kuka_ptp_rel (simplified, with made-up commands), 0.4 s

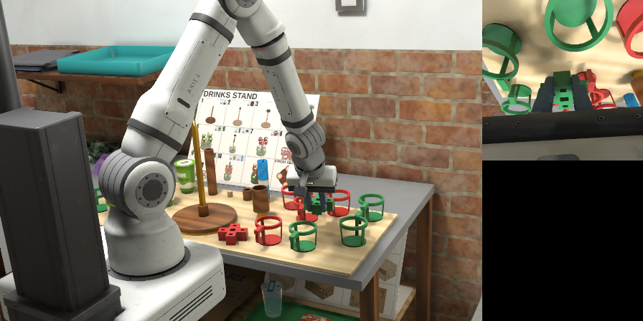R joints 21 33 127 90 15 -124, 539 -119 89, 41 12 -91, -28 96 0, 24. Torso joints 538. Camera -749 -794 714, 78 54 -32, 54 -84 -8

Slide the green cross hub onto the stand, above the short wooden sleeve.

PTP_REL {A1 -1.55, A2 -11.90, A3 -0.60, A4 -36.58, A5 6.82, A6 35.63}
GRIP(17.0)
